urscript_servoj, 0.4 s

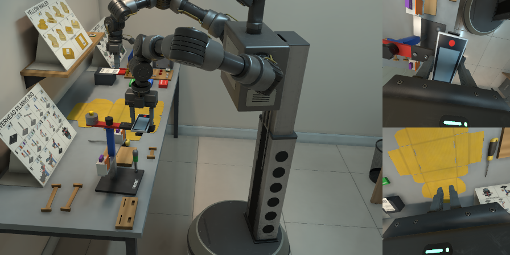R joints 118 27 -130 73 -72 31 140, 620 -340 298, 0 0 -100, 13 99 0, 15. L joints 122 29 -120 108 -69 22 62, 510 230 297, 0 0 -100, -97 24 0, 57. Torso joints 770. Base. Camera 519 1489 1002, -13 -85 -50, -99 13 4
servoj([2.0550, 0.4791, -2.2663, 1.2822, -1.2504, 0.5389, 2.4402]) # right
rq_move(220) # right
servoj([2.1233, 0.5075, -2.0879, 1.8890, -1.1989, 0.3835, 1.0834]) # left
rq_move(122) # left
set_torso([0.770])
set_base([0.000, 0.000, 0.0000])

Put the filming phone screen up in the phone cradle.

servoj([2.1106, 0.5072, -2.0880, 1.8931, -1.1929, 0.3679, 1.0884]) # left
rq_move(145) # left
set_base([0.000, 0.000, -0.0003])
